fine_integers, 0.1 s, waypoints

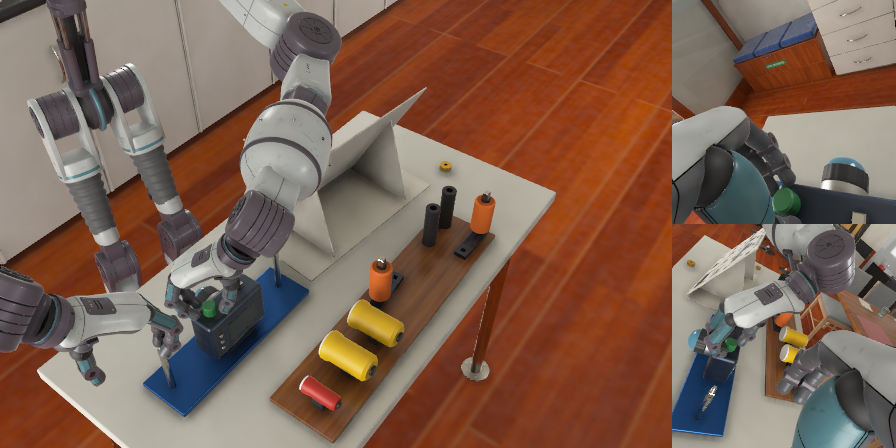R 764 -288 262, 0 0 -100, 11 99 0, 77, tips 22 9 153, 34 107 155, 9 106 155. L 662 -111 146, 0 2 -100, 61 79 2, 31, tips 21 -31 152, 33 -83 154, 9 -83 154. Base. Camera 1388 -403 1080, -56 45 -70, 63 78 0
76428,-28800,26212,1657,31348,46,7699,2157,922,15316,3399,10681,15483,914,10641,15457,66226,-11083,14572,-10106,-29705,-351,3147,2104,-3128,15249,3326,-8288,15367,860,-8340,15416,0,0,0

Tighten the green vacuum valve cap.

76364,-28702,26202,1651,31350,34,7722,2082,902,15316,3401,10709,15482,914,10698,15429,66151,-11002,14702,-3309,-31289,-109,3322,2104,-3128,15349,3324,-8456,15463,860,-8421,15411,-49,54,3
